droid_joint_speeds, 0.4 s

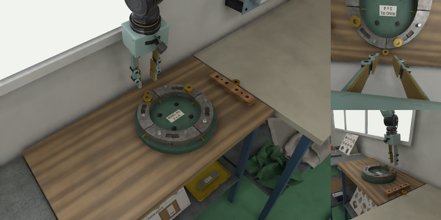R joints 82 45 98 -6 27 20, 141 -865 920, -2 -18 -98, 99 -11 0, 52. Torso joints 150. Base. Camera 554 -224 1585, -41 -53 -74, -76 65 -5

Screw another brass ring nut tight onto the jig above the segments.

[0.02, 0.10, 0.01, 0.03, -0.13, -0.16, 0.71, 0.000, 0.000, 0.000, 0.000]
